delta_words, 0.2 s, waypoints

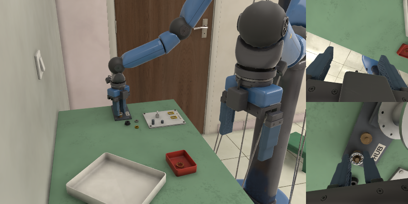R -156 596 1195, 0 100 0, 66 -1 75, 27. L 180 304 484, 0 100 0, -48 0 88, 94. Base. Camera 631, 0 42 91, 100 0 0

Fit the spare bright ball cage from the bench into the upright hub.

R up 30 tipaway 0 close 5 L right 0 B500500500
